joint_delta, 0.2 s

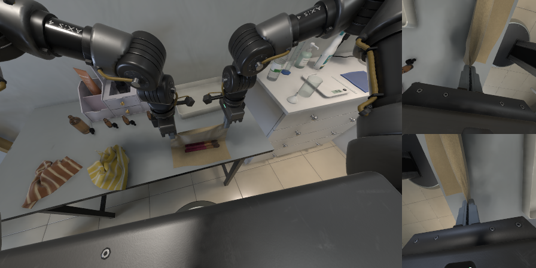R joints 117 25 -118 124 -63 12 93, 438 -180 130, 0 1 -100, 100 5 0, 2. L joints 114 5 -109 115 -65 15 112, 423 41 137, 0 0 -100, -100 -5 0, 2. Torso joints 624. Base. Head -11 55. Camera 121 -14 558, 56 -11 -82, -19 -98 0

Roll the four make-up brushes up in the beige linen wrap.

R500500500500500500500499 L500500500500500500500499 B500500500
